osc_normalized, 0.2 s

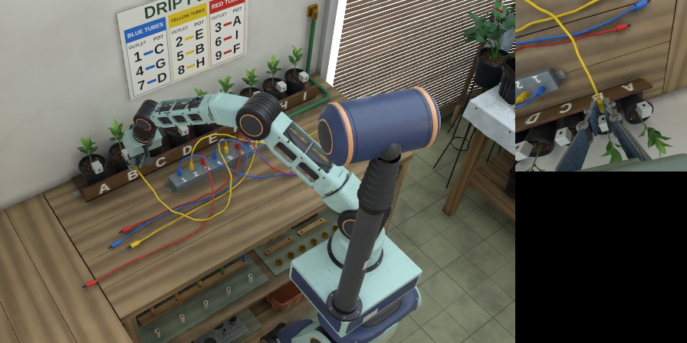R 691 320 136, 35 9 -93, -1 100 10, 12. Base. Camera -536 780 1486, 54 -41 -73, -58 -82 4

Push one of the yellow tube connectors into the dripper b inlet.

[0.014, -0.004, -0.002, 0.000, 0.000, 0.000, 1.00, 0.000, 0.000, 0.000]
